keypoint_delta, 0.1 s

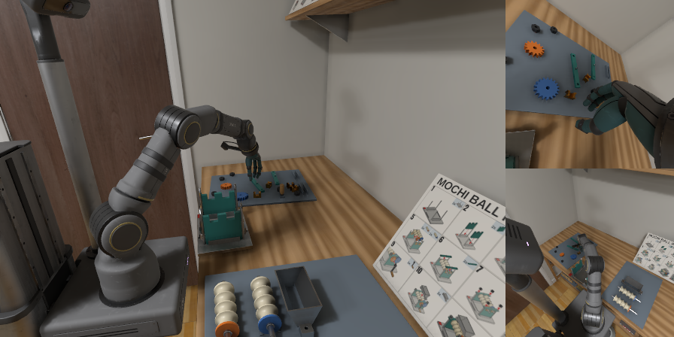R -19 438 1033, -6 99 -13, 47 14 87, 27, tips 13 20 105, 20 59 105, 5 59 105. Base. Camera 1391, -2 37 93, 100 5 0

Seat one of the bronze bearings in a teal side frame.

R501525533521506512506498529t500500500i500500500
